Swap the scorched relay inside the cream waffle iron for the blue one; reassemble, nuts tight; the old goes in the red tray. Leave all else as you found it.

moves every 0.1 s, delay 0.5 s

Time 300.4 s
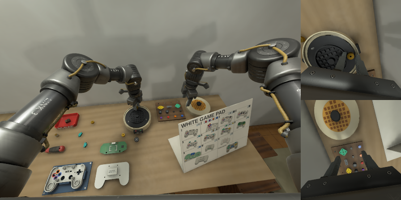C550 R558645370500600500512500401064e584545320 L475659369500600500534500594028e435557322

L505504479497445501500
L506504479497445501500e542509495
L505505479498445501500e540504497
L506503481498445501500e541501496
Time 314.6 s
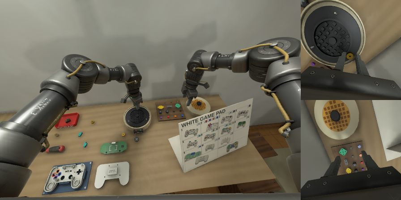C550 R558644370500600500512500401064e584544320 L475658370499600500440499580030e436557323

L486494469499468501500
L484500463499458500500
L482503459500451500500
L482503458500448500500
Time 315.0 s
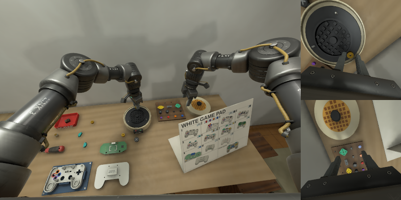C550 R558644370500600500512500401064e584544320 L475656369499600500440500580030e434556322

L482503460500446500500
L483503462500446499500e494508498
L483503461500446500500e498498499
L483503461500447500500e500498500
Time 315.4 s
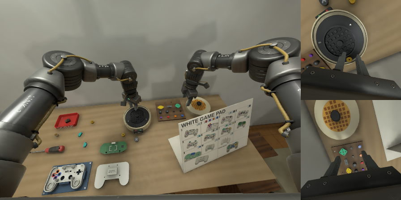C550 R558644370500600500512500401064e584544320 L471652362499600501413499549030e422555322

L483507462500449500500e503502501
L484511466499453500500e504503501
L486520472499461500500e510511502
L489527479499471500500
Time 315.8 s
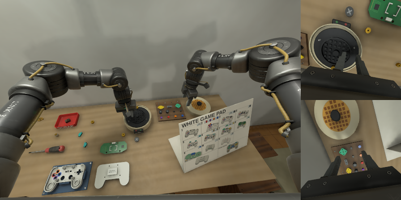C550 R558644370500600500512500401064e585544320 L465653346500600501402500479030e408561320

L493529487500483500500
L496525493500492500500
L498515497500497500500
hold
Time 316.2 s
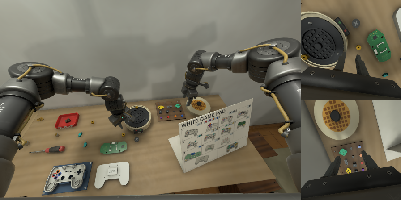C550 R558645370500600500512500401064e584544320 L458655332500600501438500421030e400560318

hold
hold
hold
hold
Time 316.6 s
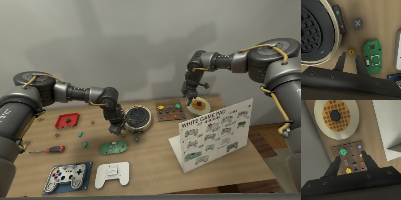C550 R558645370500600500512500401064e585545320 L456665326499600500464500407030e398569316

L498502499
L499503498
L499503496
hold
